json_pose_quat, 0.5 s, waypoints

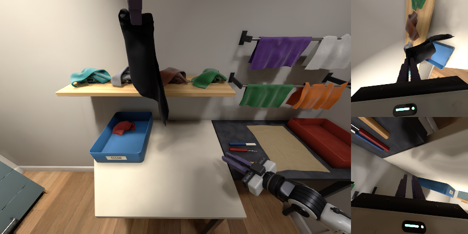R 474 -241 93, 79 45 -40, -57 79 -23, 17. L 511 91 597, 72 26 -64, -61 -21 -76, 6. Base. Head 0 38. Camera 156 0 576, 79 0 -61, 0 -100 0
{"right": {"position": [0.474, -0.241, 0.093], "rotation": [0.541, -0.317, 0.776, 0.071], "gripper": 0.017}, "left": {"position": [0.511, 0.091, 0.597], "rotation": [0.346, -0.738, 0.527, -0.242], "gripper": 0.006}, "base": [0.000, 0.000, 0.000], "head": [-0.002, 0.659]}

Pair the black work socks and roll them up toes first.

{"right": {"position": [0.501, -0.237, 0.112], "rotation": [0.541, -0.627, 0.489, -0.275]}, "left": {"rotation": [0.345, -0.738, 0.526, -0.242], "gripper": 0.004}, "head": [-0.011, 0.659]}
